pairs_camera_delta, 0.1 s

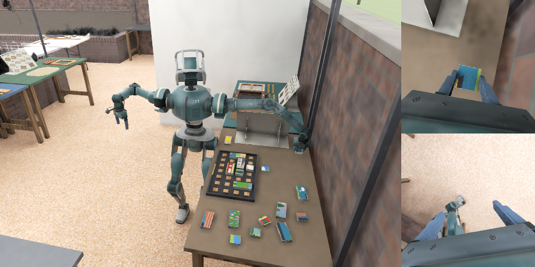R -568 -61 1991, 2 86 51, -71 -34 61, 110. L 703 116 1955, 9 57 81, 98 9 -17, 49. Base. Camera 1983, -1 -86 -50

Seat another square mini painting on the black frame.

R: position x=+0 y=+0 z=+0 | L: position x=-42 y=-8 z=-20 rotation rx=+0.0 ry=+0.4 rz=+0.3 grip=-8 | base forward=+0 left=+0 turn_left=+0.0
